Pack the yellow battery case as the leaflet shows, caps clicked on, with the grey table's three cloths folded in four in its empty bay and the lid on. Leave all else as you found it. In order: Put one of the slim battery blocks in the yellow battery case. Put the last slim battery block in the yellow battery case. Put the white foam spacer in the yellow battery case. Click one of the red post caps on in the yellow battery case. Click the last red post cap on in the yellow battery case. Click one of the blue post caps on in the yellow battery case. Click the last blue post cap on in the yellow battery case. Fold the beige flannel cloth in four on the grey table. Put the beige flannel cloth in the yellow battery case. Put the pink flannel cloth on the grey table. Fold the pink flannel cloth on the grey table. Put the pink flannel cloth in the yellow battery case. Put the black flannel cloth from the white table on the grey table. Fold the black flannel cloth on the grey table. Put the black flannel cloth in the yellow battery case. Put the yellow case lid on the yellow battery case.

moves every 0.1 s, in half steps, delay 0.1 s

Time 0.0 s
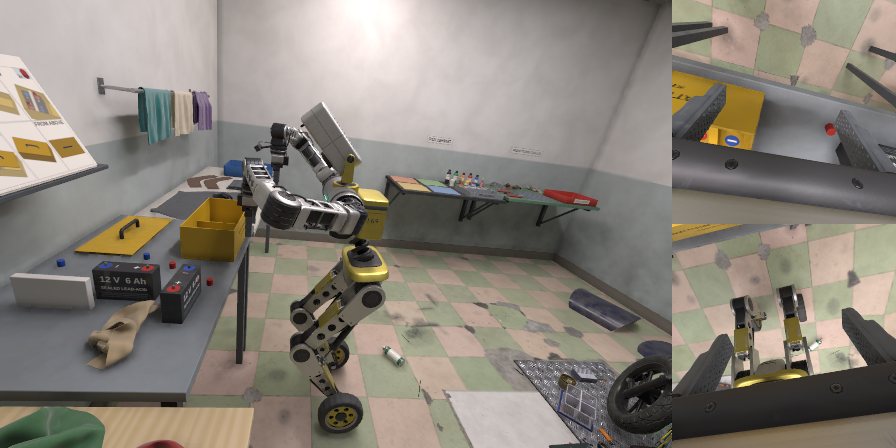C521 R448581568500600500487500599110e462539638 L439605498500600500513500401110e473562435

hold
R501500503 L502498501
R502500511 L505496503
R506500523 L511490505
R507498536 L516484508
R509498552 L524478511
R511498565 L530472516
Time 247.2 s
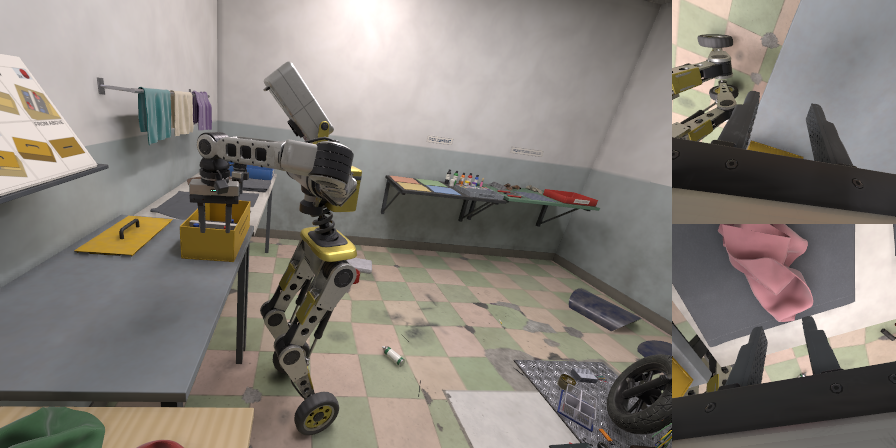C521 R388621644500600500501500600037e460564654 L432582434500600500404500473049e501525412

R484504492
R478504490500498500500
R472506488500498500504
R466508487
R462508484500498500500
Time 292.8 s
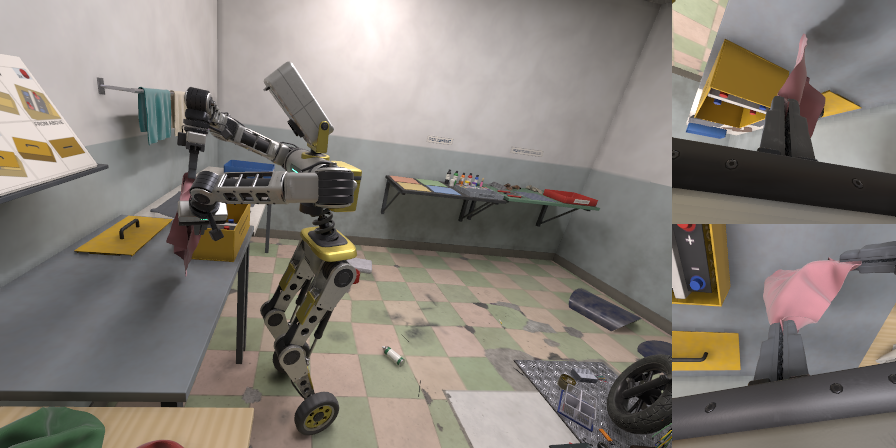C521 R401559473493599487542491410002e399528549 L416590448469578554412498452002e504536408

R516512506501510498500 L512470460475512488500
R514512504501512498500 L511472462475512488500
R517516504502512497500 L509474465475514488500
R519520503502512497500 L508478467473514489500
R517520504502512497500 L507480471475514490500
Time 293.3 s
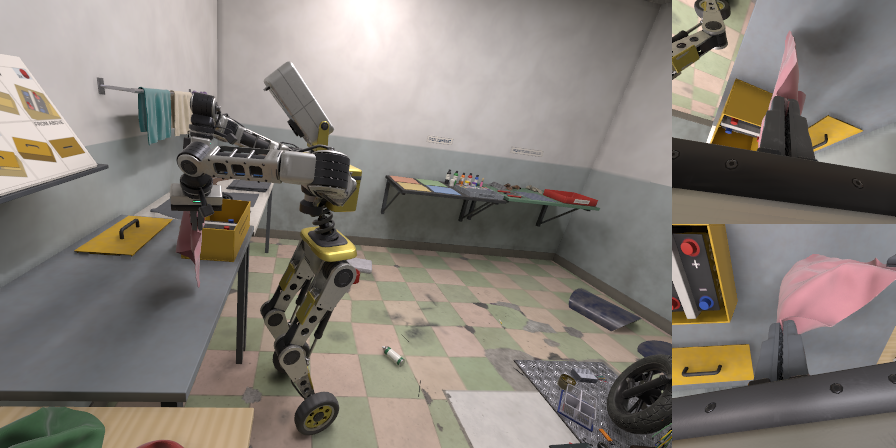C521 R406563475495599490532492406002e399529549 L419582437484592537407499463002e500528411

R517522504502512497500 L505480475474514492500
R517522504502512497500 L502482475476512493500
R515520503501510498500 L503484478478512493500
R513516502501510498500e498514496 L503488481482510495500
R512514503503508499500 L501488484483508496500
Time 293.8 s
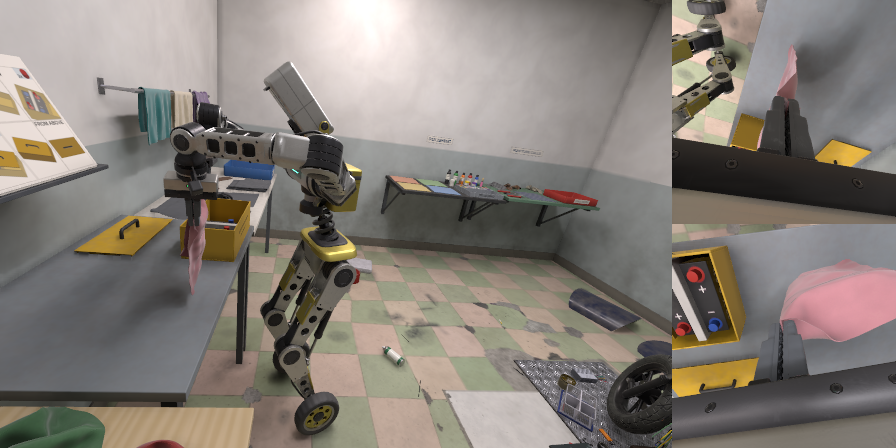C521 R410568476496600492521493402002e398531549 L421576430495599516403499476002e495522415

R511514502503506499500 L501490484484508494500
R508512503501506498500 L501490488488506497500
R506510502501506498500 L501492491489506498500
R506506502 L502494494492504497500
R504504501500502500500 L501498496494502498500e497504498
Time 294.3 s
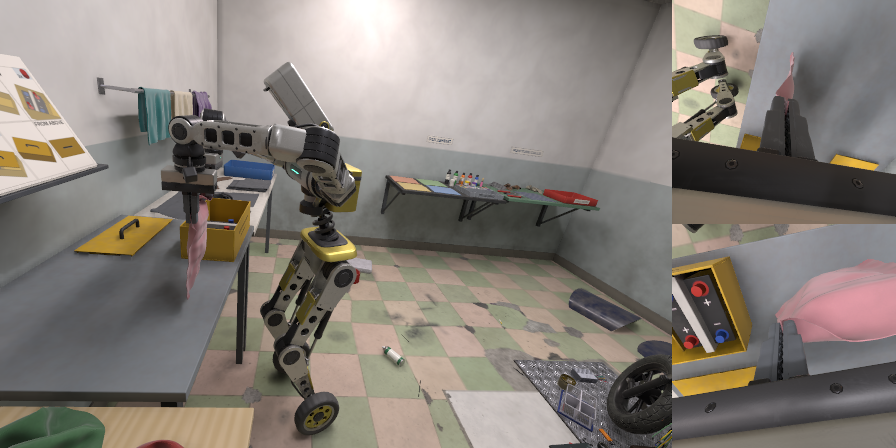C521 R413572476497600494514494401002e398533548 L421573426499600503402500483002e493519417

R503502499 L501498496e499510494
hold
R500500500
hold
hold
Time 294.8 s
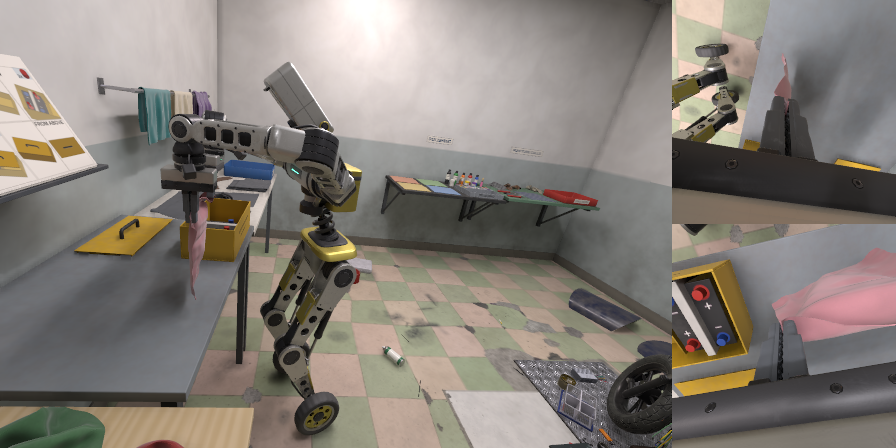C521 R414573476497600494513494401002e398534548 L421573425500600500401500483002e493520416

hold
hold
hold
hold
hold
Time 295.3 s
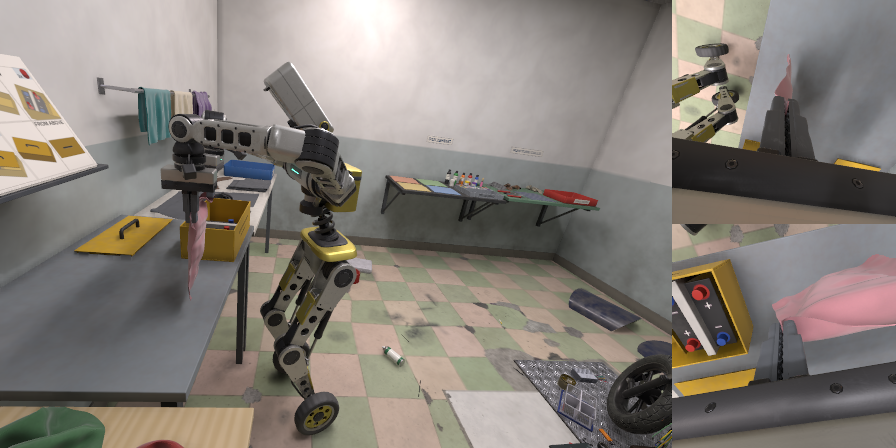C521 R413573476497600494513494401002e398534548 L421573425500600500401500483002e493520416

hold
hold
hold
hold
hold
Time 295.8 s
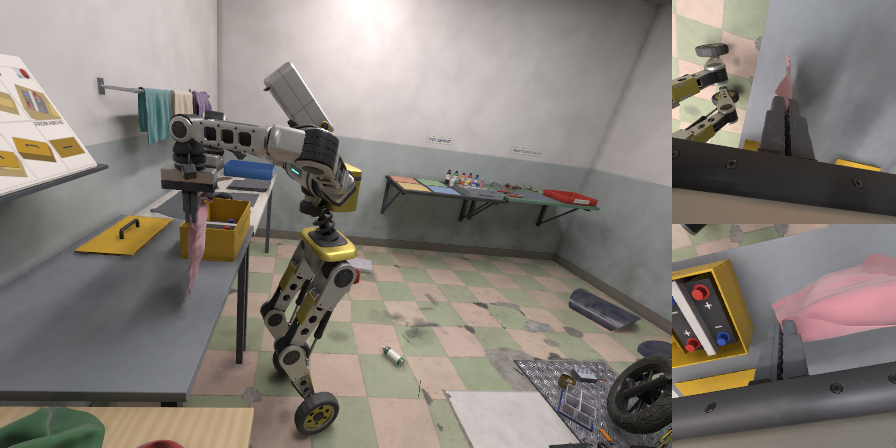C521 R413573476496600494513494401002e398534548 L421573425500600500401500483002e493520416

hold
hold
hold
hold
hold
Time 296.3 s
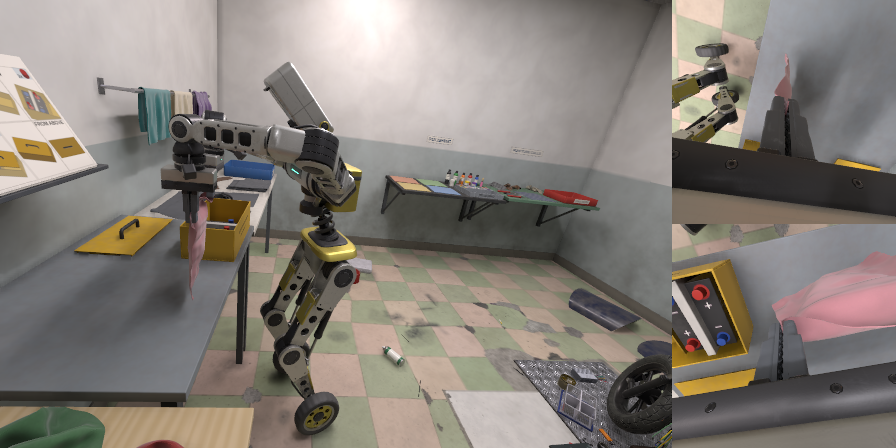C521 R413573476497600494513494401002e398534548 L421573425500600500401500483002e493520416

hold
hold
hold
hold
hold
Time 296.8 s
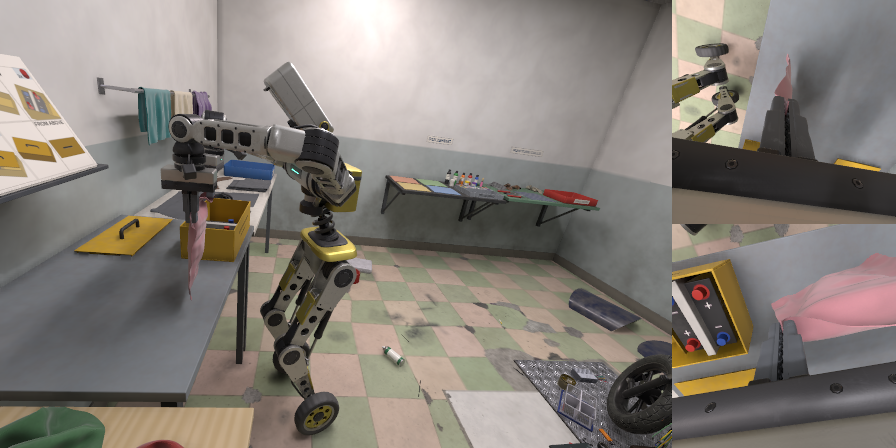C521 R413573476497600494513494401002e398534548 L421573425500600500401500483002e493520416

hold
hold
R502500501
R504500501 L502500501
R509502501498500499500 L506502502
R513502502 L512502501
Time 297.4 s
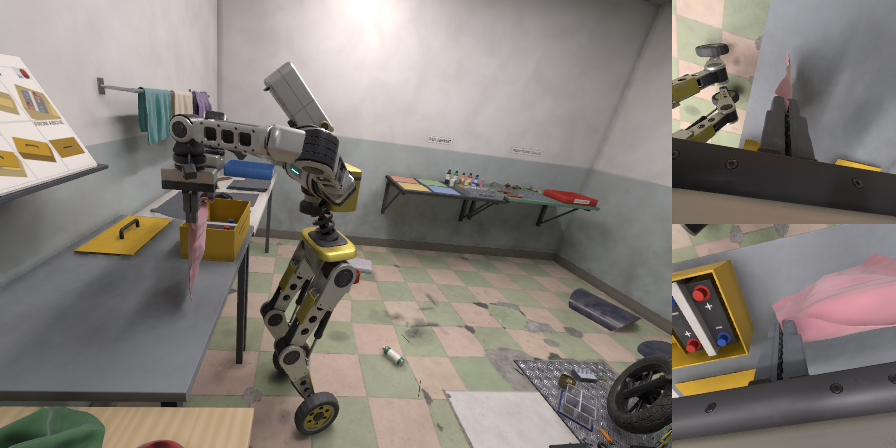C521 R414573476497600494513494401002e398534548 L421573425500600500401500483002e493520416

R516502501 L516502501
R521502502497500501500 L518502502
R527504503496500499500 L519504503
R528506505 L522504503
R534506503497500498500 L528504502
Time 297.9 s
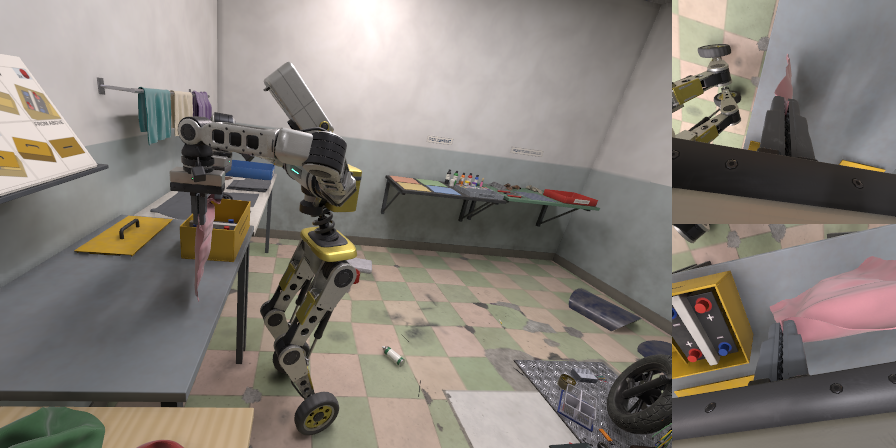C521 R420574477497600491513492401002e397534548 L426574426500600500401500483002e497521415

R538506504496500499500 L532506502
R543506505496500499500 L535506505
R545506504496500499500 L537506506
R547508505496500499500 L537506506
R547508505494500498500 L538506504
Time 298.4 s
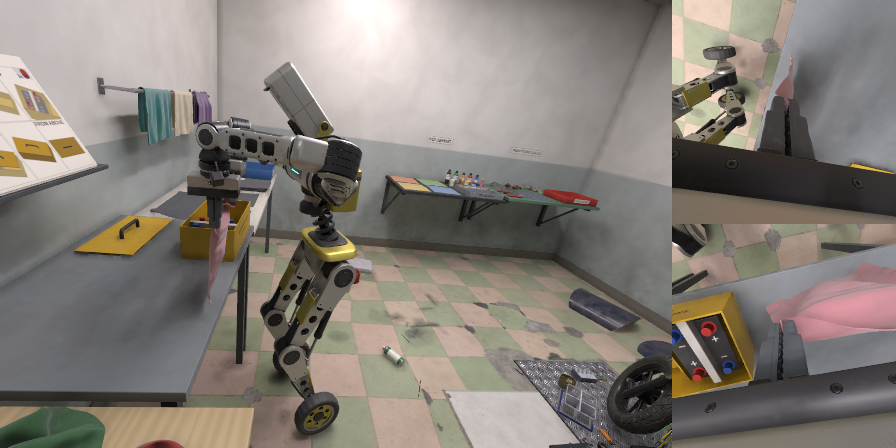C521 R431575478497599487513487402002e398534547 L436576427500600500401500483002e505524413

R542512506496500499500 L534510503
R535518505496500499500 L529518503
R525528502 L521528502
R513538502 L512538503
R507544500 L506544502501502498500
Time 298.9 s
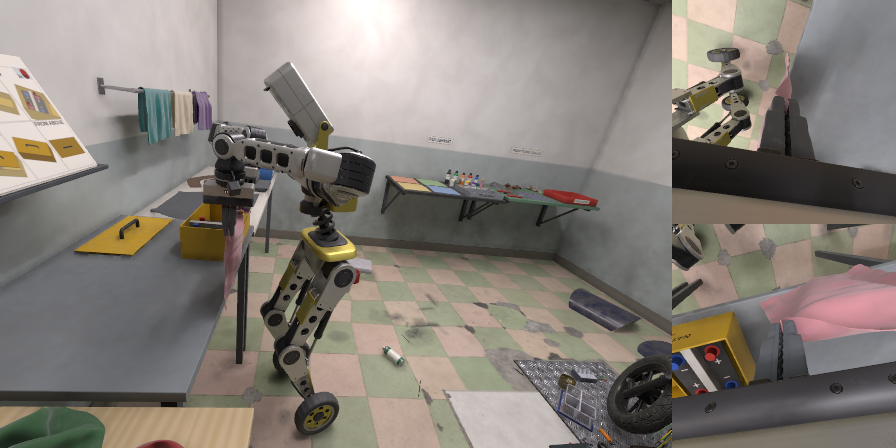C521 R441581479498599483513484402002e398535546 L443581428500600500401500483002e513529410

R503544499 L503546499
R494540501 L496540499500500500500
R484530499 L487530498
R471520497502500501500 L473518497
R459510497503500502500 L465508495
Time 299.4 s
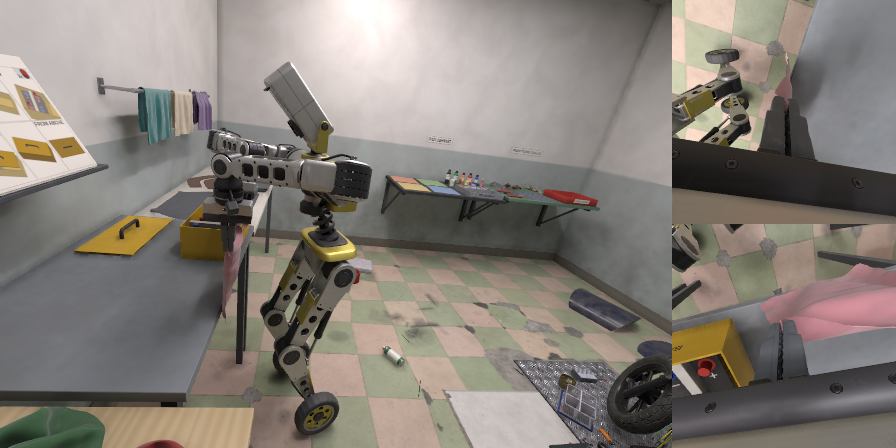C521 R440591479498599483513484402002e397541546 L443591428500600500401500484002e512532409

R455504496503500502500 L459504497
R453500495503500502500 L459502497
R451500494503500502500 L459500497
R451500494503500502500 L457500495
R453502495503500502500 L458500494
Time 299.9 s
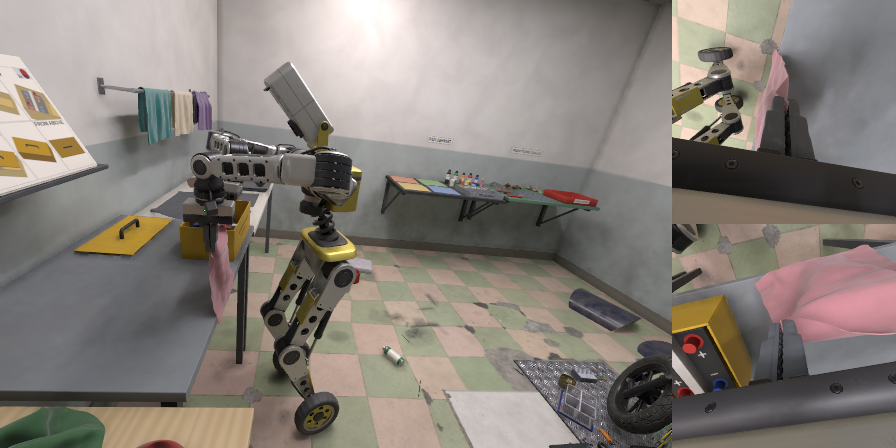C521 R426592478496599487513488402002e395542549 L431592426500600500401500484002e502529411

R452502496 L458502494499500502500
R450500495502502501500 L456500494498500506500
R451500494 L456500494498500506500
R452500492499500502500 L456500494497500505500
R451500494 L456500494497500505500
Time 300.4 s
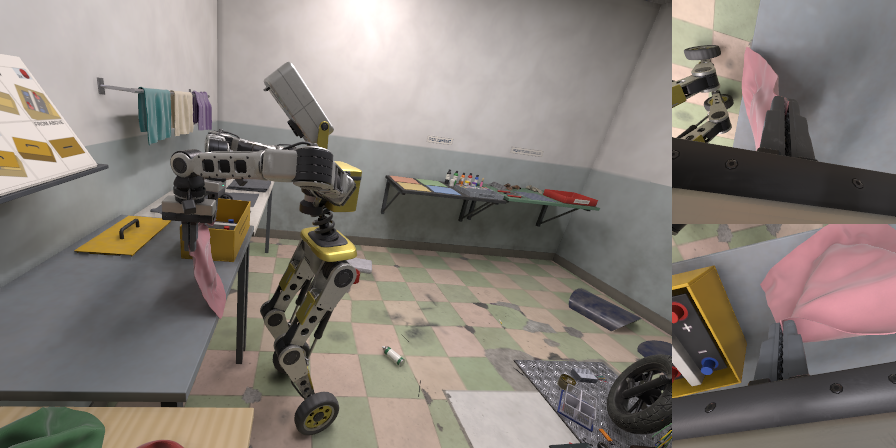C521 R413592476495599489513489401002e394543551 L419592425497600499401497484002e492528413

R451500494499500502500 L456500494497500508500
R454502493 L458504494497500508500
R458510494499500502500 L460510495498500506500
R460520495498500503500 L462520496498500506500
R465528495 L465528495497500508500
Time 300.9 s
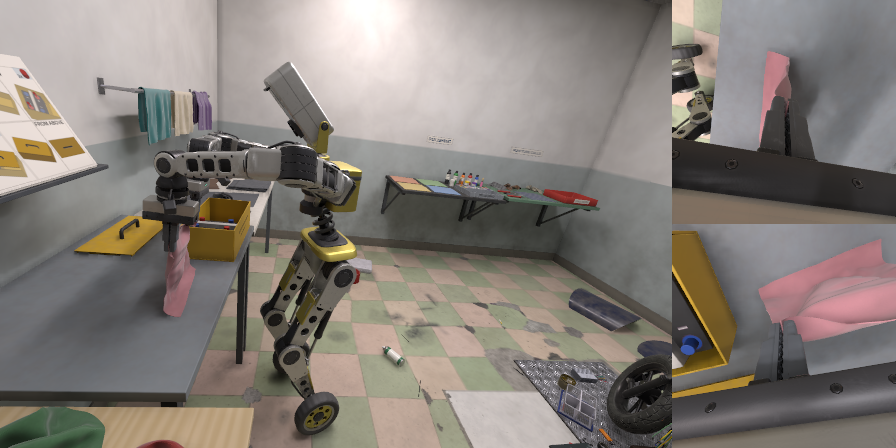C521 R400594475494599488513489402002e393544553 L407594423492600497402491484002e483529415

R467534495501500503500 L467534495497500508500
R469536496499502504500 L470536494497500505500
R472536495 L471536497497500505500
R471534497499500502500 L472532495498500506500
R473530497 L475530495498500506500
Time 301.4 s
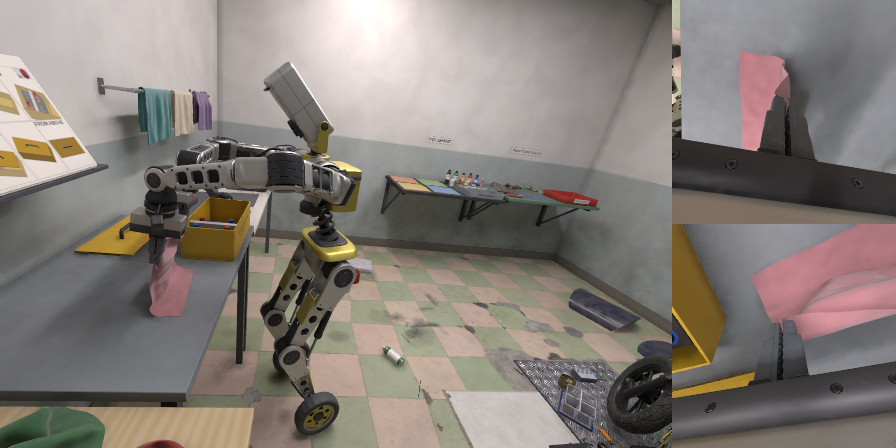C521 R391604474491599487513488401002e393549553 L398603422486599494402486484002e476534417

R478526497499500502500 L476528496498500506500
R481524497 L479524498498500503500
R482522498499500502500 L482520498498500503500
R485518497499500502500 L487518498498500503500
R489512498 L489514498498500503500
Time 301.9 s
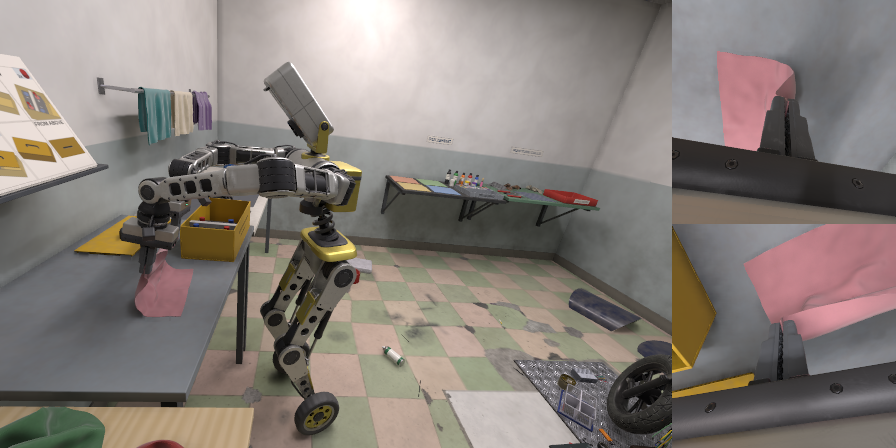C521 R385611473490599487513488402002e392553552 L392610421482598493403481485002e471538419

R491510499 L491510499
R493506500 L493506500501500503500
R496504499 L496504499
hold
L500500500
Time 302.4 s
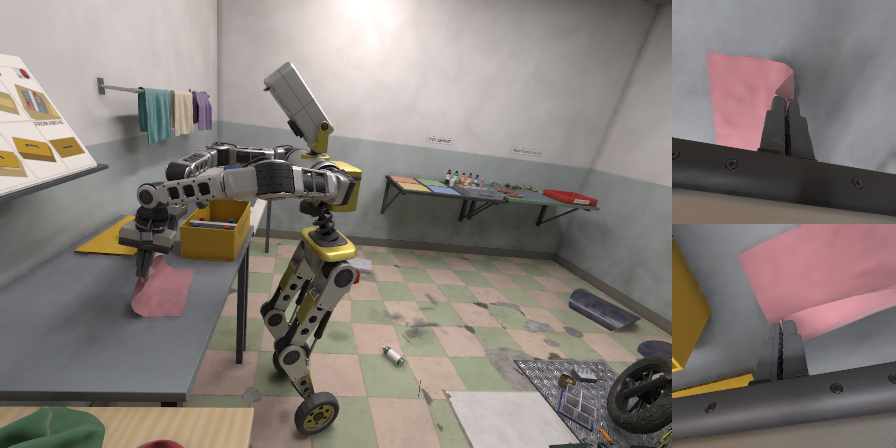C521 R383613472490599486513488402002e393554552 L390613421480598492403479485002e470539419

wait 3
R500500500499500502500
R496500499 L498500499
R490502501501498503500 L496502499499498502500
R487502501499498504500 L494504498
R483502500497498505500 L494504498501498503500
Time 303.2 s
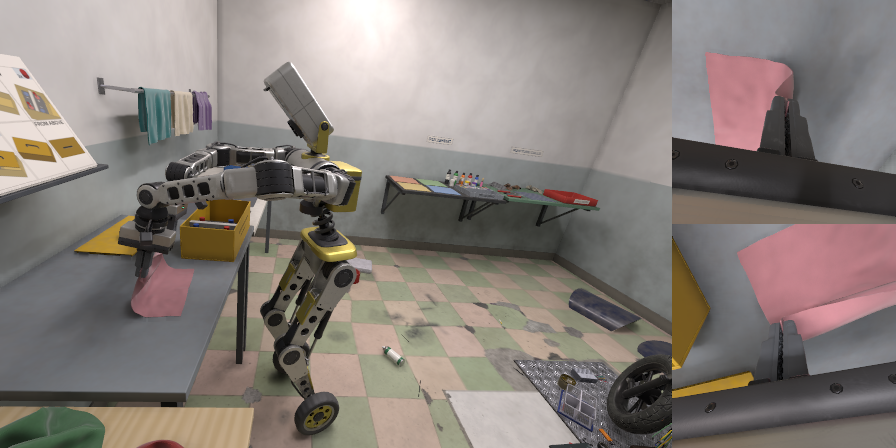C521 R382613472489598486514488402002e393554552 L390613421480598492404479484002e470539419

R477502502496496507500 L491504499499496504500
R473504501496496509500 L489506498499494504500
R470504502495496511500 L487508498499494504500
R467504502495496511500 L487508498498496506500
R467504502495494511500 L488508497498496506500
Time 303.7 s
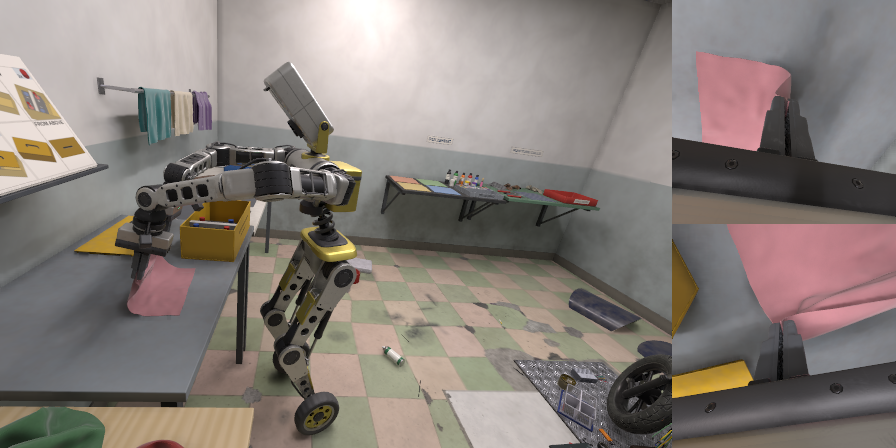C521 R376613473482597482518485403002e392555554 L387614420477597491405476480002e469541420

R473504501496496509500 L492508497499494504500
R484506502498496506500 L497508498
R504506505503498502500 L509508501501498498500
R522508507508500498500 L521508502503498495500
R529508507511502495500 L527508503503500492500
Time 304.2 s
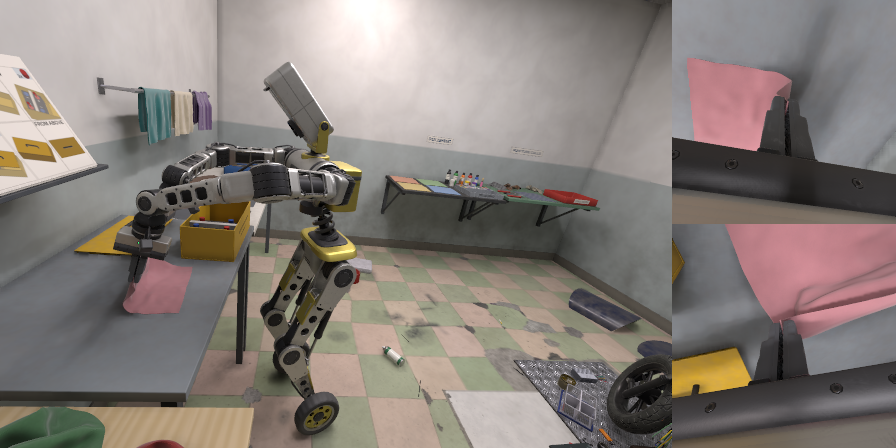C521 R371615474476595480523485404002e391555556 L386617420475596490406473477002e468542420

R532510507511502495500 L527508503504500491500
R530512508509500494500 L525512502504500491500e507496497
R530516506507500493500 L527516503503500492500
R527518506504500493500 L524516504503500492500
R527518506503500495500 L524516504503500492500
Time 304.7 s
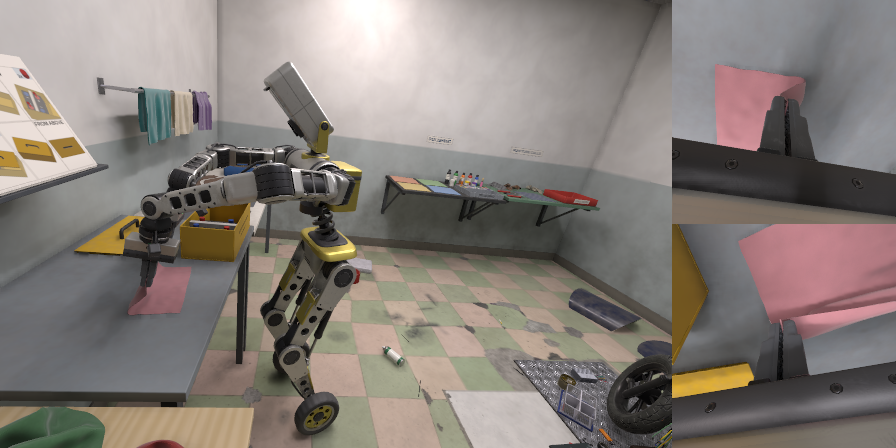C521 R379618475481597488522492403002e392556554 L393620421482598493405481476002e470541418

R526520508503500495500 L524518504504500493500
R527520506503500495500 L524520504503500495500
R523522506503500495500 L521522505502500494500
R520524506503500495500 L519522503503500492500
R518526505 L517524504503500492500
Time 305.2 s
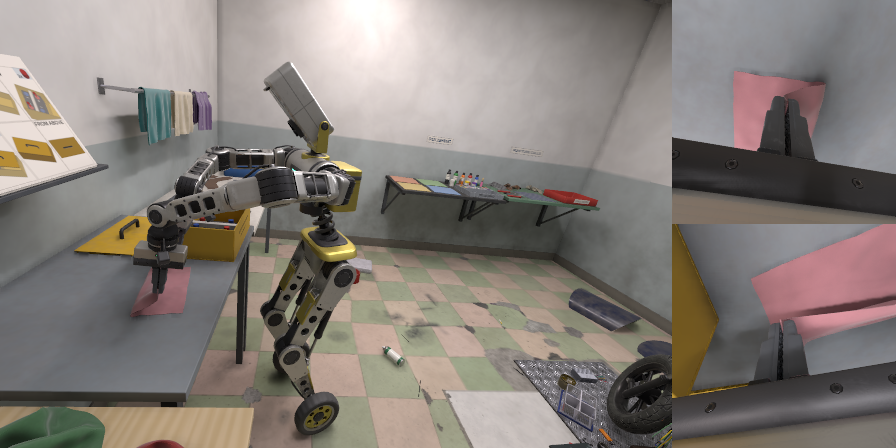C521 R386624477486599491522494403002e392559553 L399625422488599495404488476002e472543417

R517526504504500498500 L515524503
R515524503504500498500 L513520502502500497500
R511520502502502497500 L512518501502500497500
R509516504 L509514501501500496500
R508512503501500498500 L508510503
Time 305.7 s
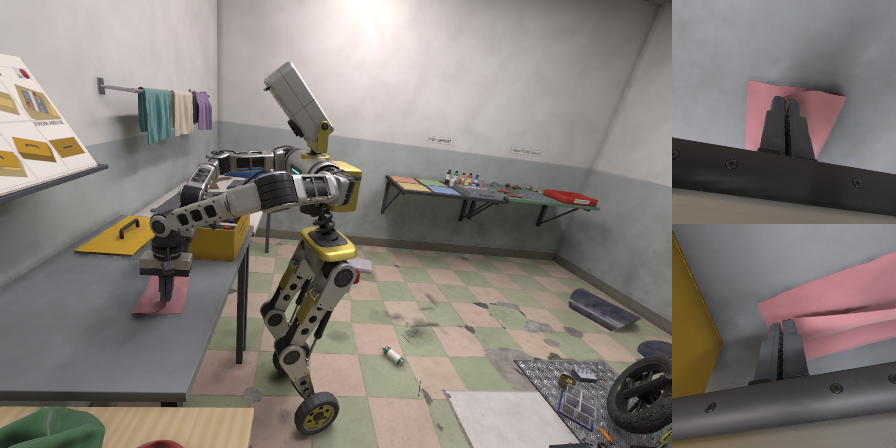C521 R391630478489599493521496402002e393562552 L403631423493600498403493475002e472546417

R504508501 L504506501501500498500
R503504499 L503504499
hold
hold
hold
R497500501
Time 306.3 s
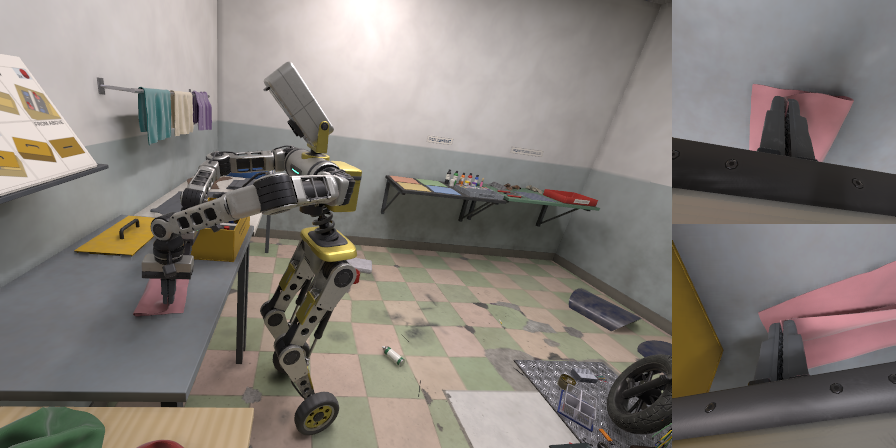C521 R392632478489599493521496402002e393563552 L405633423495600498403495475002e472546417

R496498499
R493496500500498500500 L497496501500498500500
R491492499499496502500 L496494499
R487490498 L496492499499498502500
R483488496499496504500 L496490499499496502500
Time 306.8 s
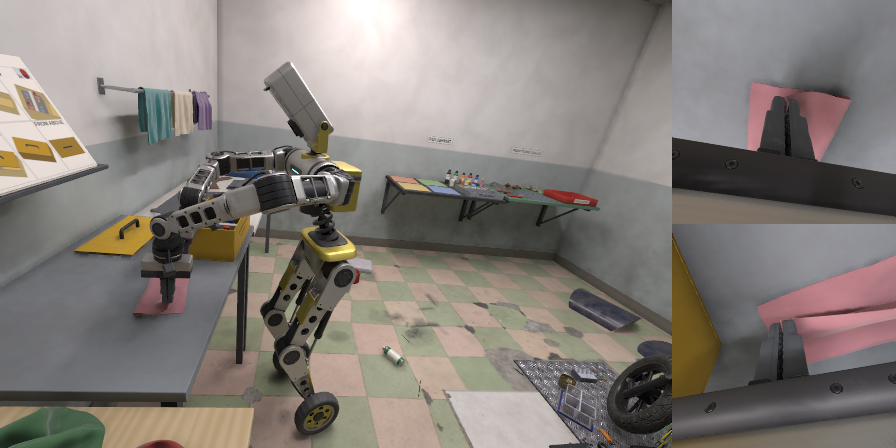C521 R390631478489599493523495403002e393563552 L404632423495600498404494474002e472546417

R479486495499494504500 L493488500501496503500
R477484494499494504500 L490486501501496503500
R475484495498494506500 L491486499499494502500
R473484494497494505500 L490486501498494503500
R471486493497496505500 L488488499
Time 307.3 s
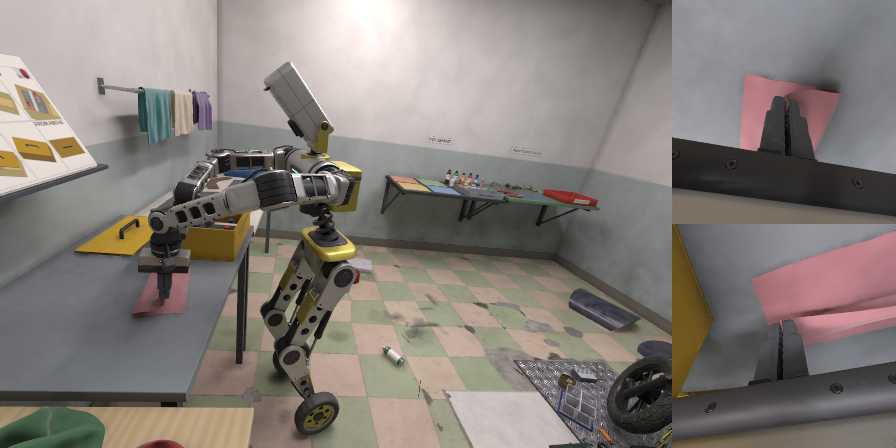C521 R384627476485598491529495404002e393561552 L402628423492600497405492470002e471545417

R470490492497498505500 L485488497499498504500
R470494492494498506500 L483488496498500506500
R471496493494500506500 L482490498498500506500
R475498495497500505500 L484490499497500505500
R477498494497500505500 L488492497498500503500
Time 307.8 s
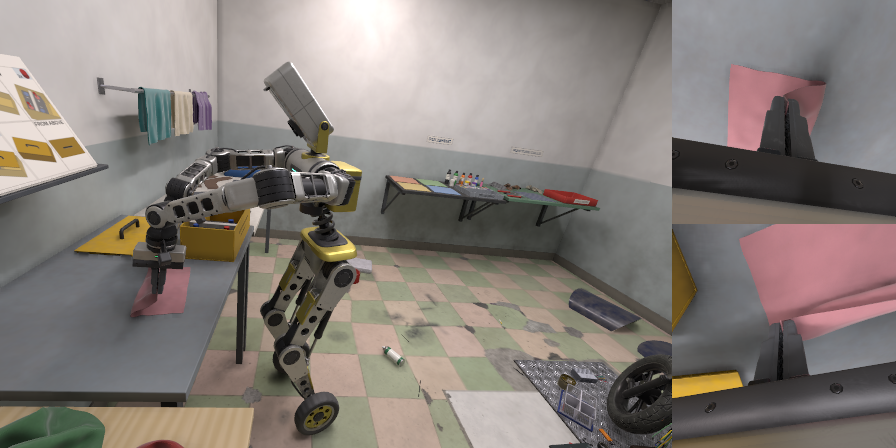C521 R376625474481597486530492405002e392560553 L397625423488599495406487469002e471544418

R483498496 L491494499
R488498497496500502500 L493496500499500502500
R491500496 L494498498
R494500498 L497498498499500502500
hold
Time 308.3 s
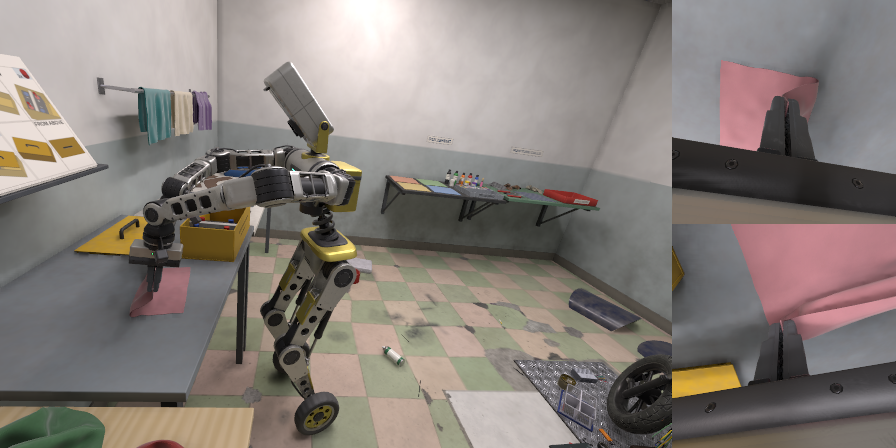C521 R372624473479596483531490405002e392560553 L395624423486599494406485469002e470543418

hold
R499500502
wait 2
R502500501 L502500501
R503502502 L503502502
R507504504503502499500 L506504502501500503500
R511506505504502498500 L509506501
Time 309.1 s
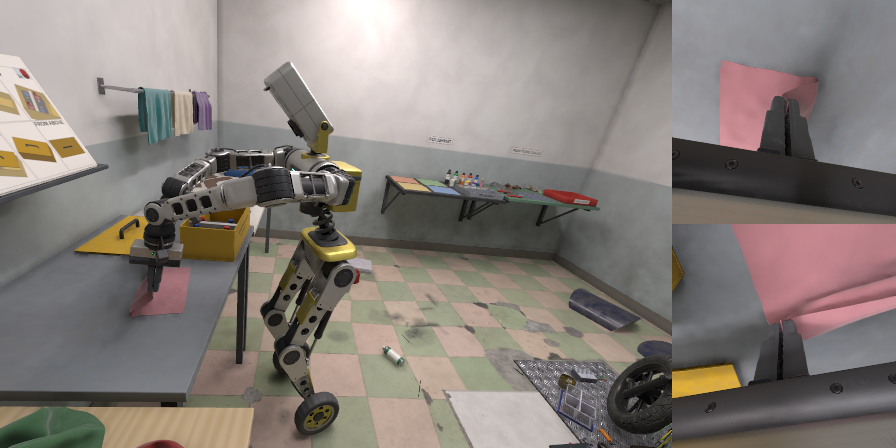C521 R372624473478596483531490405002e392560553 L395624423486599494406484469002e470543418

R516508506504500498500 L512506501501500503500
R518510509505500496500 L513508502499500504500
R521512512506500494500 L517512504
R524514511506500494500 L519514503498500503500
R527516511506500494500 L519516503498500506500e521508487
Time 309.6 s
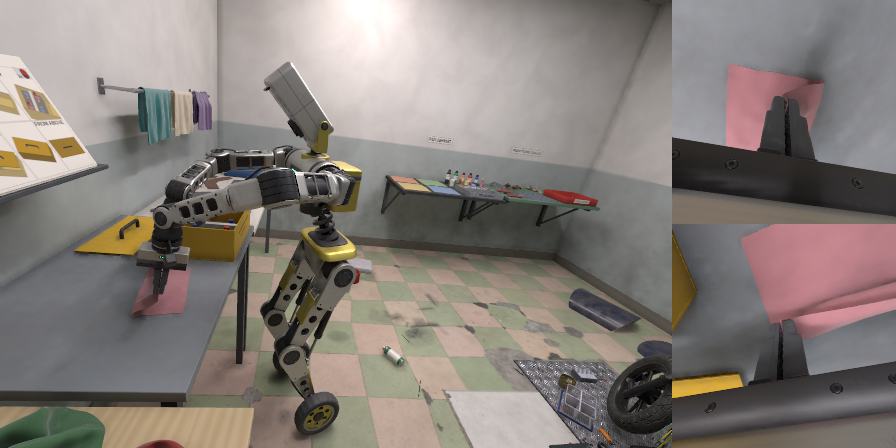C521 R377627475482597487530493405002e393561553 L399626424482598494407481469002e473543416

R525518510504500493500 L518516505498500506500e524516485
R522522510503500492500 L517520507498500506500e519512489
R519524511503500492500 L516522506497500508500
R519522511502500494500 L516522506497500508500e518512491
R519522508503500495500 L517524504497500508500e526524486
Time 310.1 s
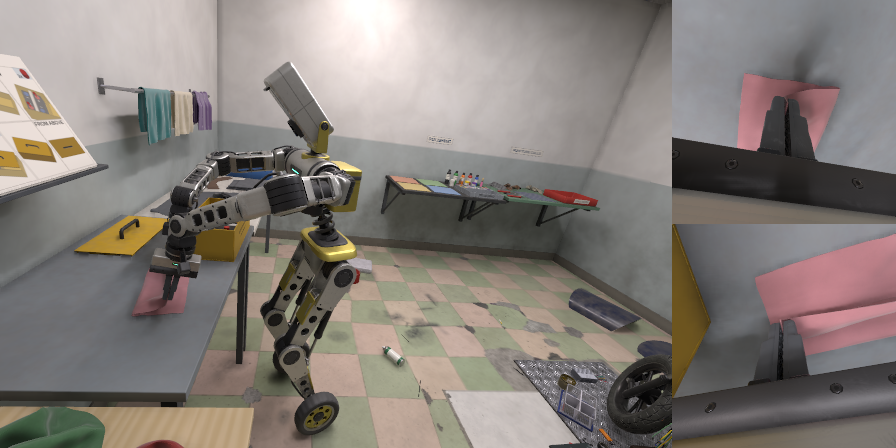C521 R383632477487599490530495405002e393564554 L403631425477597492408476470002e479546413

R516522506503500495500 L512522503497500508500
R511518505501500496500 L507520500497500508500
R507516504 L506516502498500506500
R505512503501500498500 L504512501499500504500e511518495
R504508501 L503508499498500503500e513518495
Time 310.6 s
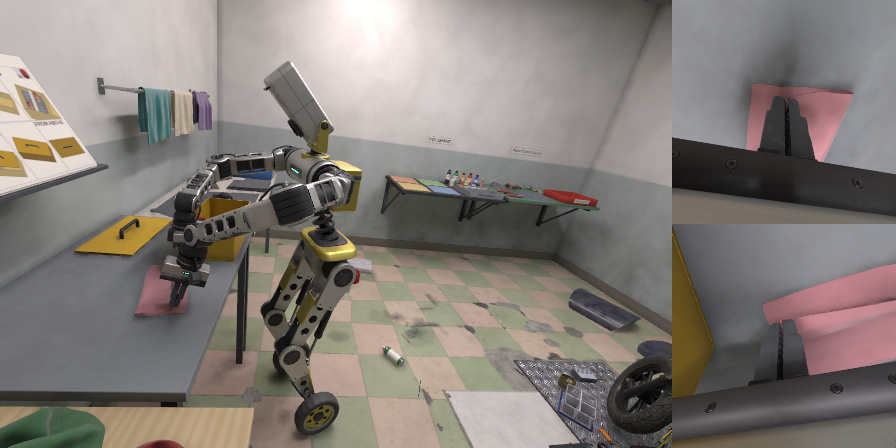C521 R387638479492599492530494405002e393566554 L406637426469595489410468470002e483550411

R500506500501500498510 L503506499499500502510e507514497
hold
hold
hold
R501500498500500500514 L499500502500500500514
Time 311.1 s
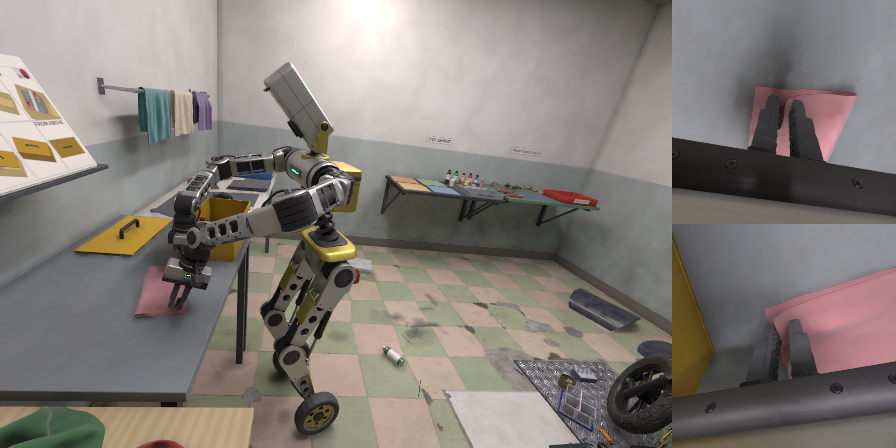C521 R387639479493599492530495405012e393568554 L407638426468594489411466471012e485553410

hold
L500500500
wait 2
R500496500 L502496501
R500492500 L502492501
R499486502 L504484501
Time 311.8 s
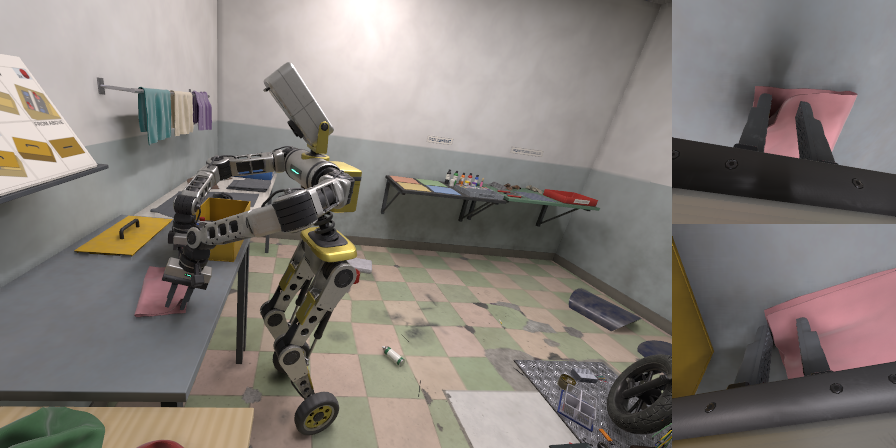C521 R388639479493599492530495405026e393568554 L407638426468594489411466471026e485553410

R499482502500500500505 L509478501500500500503
R499476497 L509472497501500498500
R499472494500502500505 L507466490503500492504
R496470492501502498500 L505462479503500488500
R492470490502502497506 L505458472504500486503
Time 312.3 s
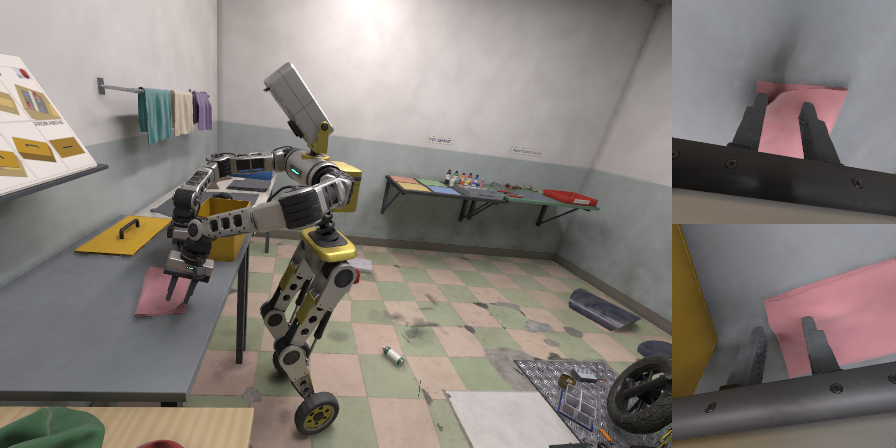C521 R387633479493599492530495405036e393565554 L409631425470595490410468470033e488550409

R492470487 L504458469506500484500
R493468488503502499504 L504458469507500483500
R493470488 L502460472506500484500
R494476491501502498503 L502466475504500486503
R494480494501502498500 L503472481503500488500
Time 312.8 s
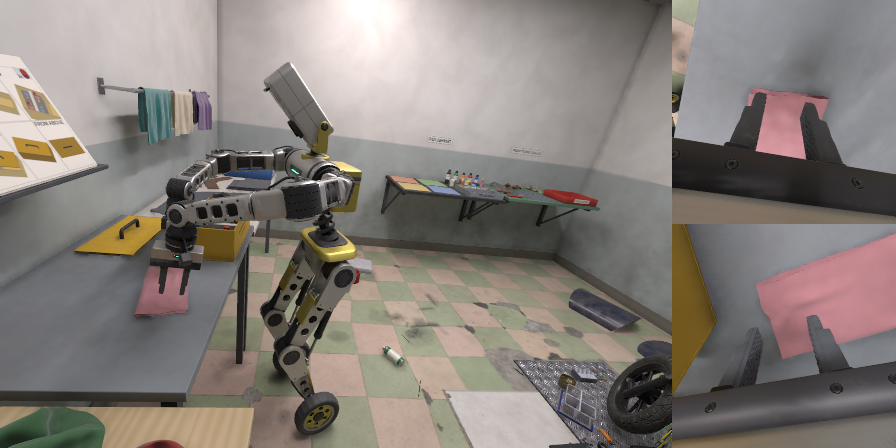C521 R385624476494600494528496404046e394561550 L410620417484599495406483469036e487546410

R496484495 L503478485503500492500
R498490496 L501486488501500496500
R498494496500502500500 L500492493499500497500
L499496497501500498500
hold
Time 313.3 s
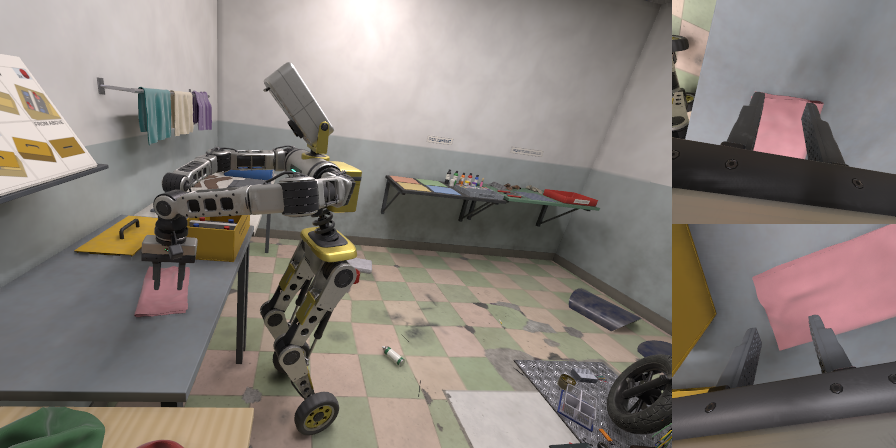C521 R384621474495600495526496404049e394559549 L410614413491600497405491469039e486544411

hold
hold
R500502500
R497506501501498498503
R497514501
R496518499501498498500
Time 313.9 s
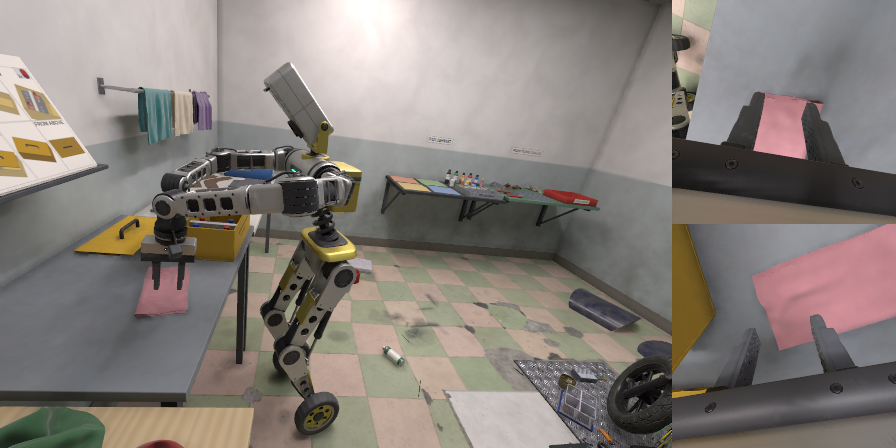C521 R384621474496600495527497404052e394559548 L410614413491600497405491469039e485544411

R493524500499496497500
R493530500499496497503
R490536501501494498500
R488540499502494497503
R488540499501494496500
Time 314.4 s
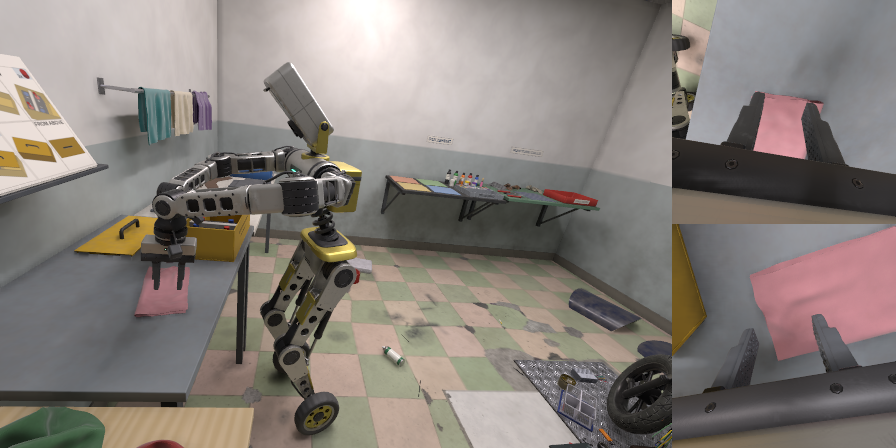C521 R382630474498600496531497405058e395563547 L410614413491600497405491469039e485544411

R490540501501494496500
R491536499
R494534498500498500500
R497526501500498500500
R499520502
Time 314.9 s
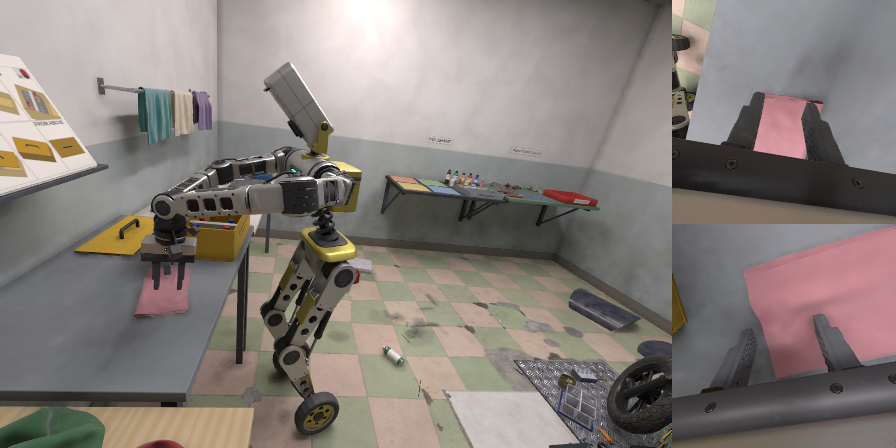C521 R379640474501600497534496406058e398569544 L410614413491600497405491469039e485544411

R498514499
R498508499
R499510497
R501510496498500499496
R502508494
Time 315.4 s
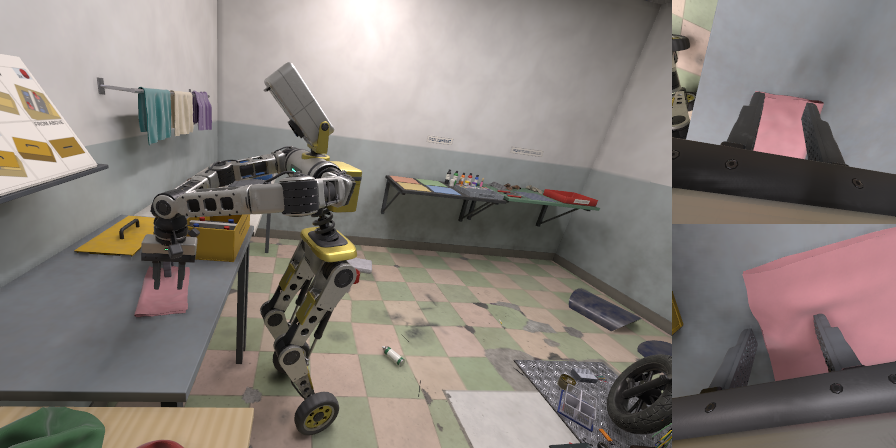C521 R379641474501600497534497406058e399571543 L411614413491600497405491469039e485544411

R503508492498500499494
R504508491
R504508491496498499494
R506508492
R506510492498500499494
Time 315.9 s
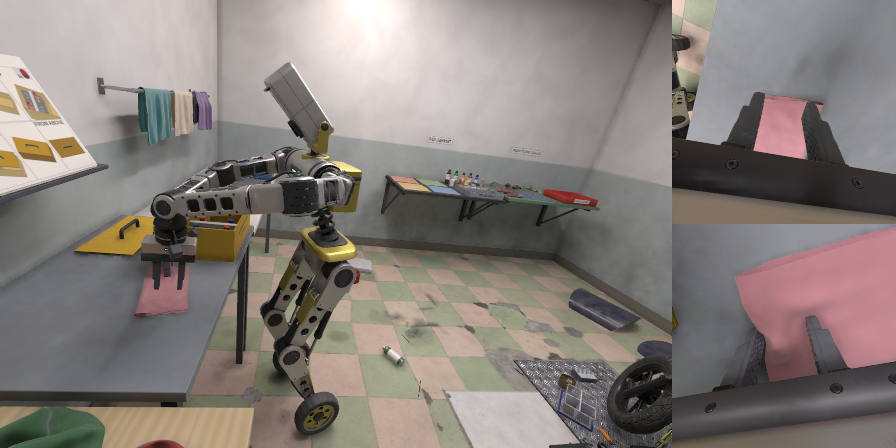C521 R379641473501600496535496406044e399571542 L410614413491600497405491469039e485544411

R505510489
R508508488497500498495
R507508490
R506510492497500498494
R507510490
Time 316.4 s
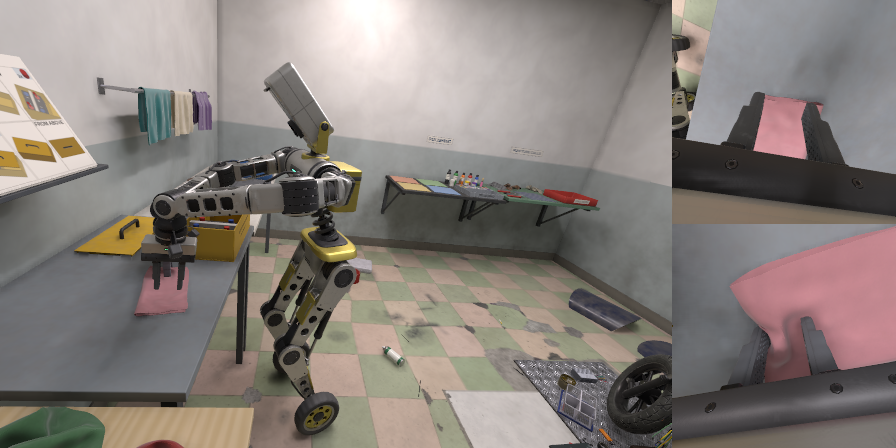C521 R380641472501600495534495406029e400571541 L410614413491600497405491469039e485544411

R507508490497500498494
R508508488495498497500
R507510490495498497495
R507510490
R507510490496500499494
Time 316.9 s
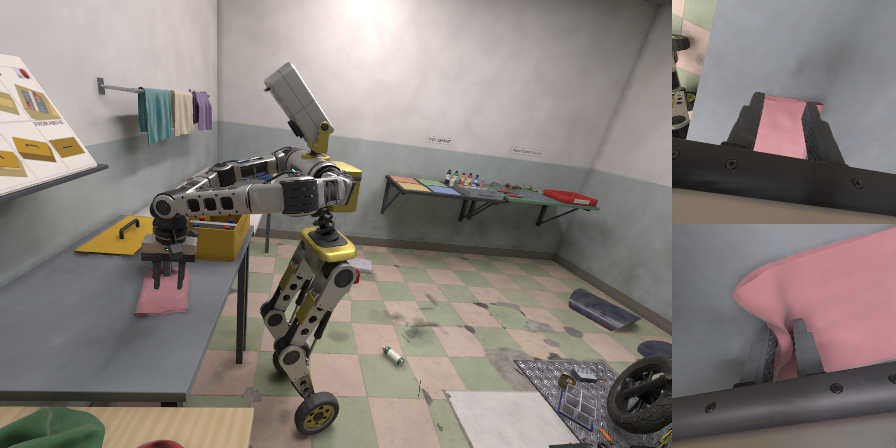C521 R380641471503600494535493406019e401571541 L410614413491600497405491469039e485544411

R508510488
R508510488498500499495
R509510487
R504510493499500497495
R504510498499500497495
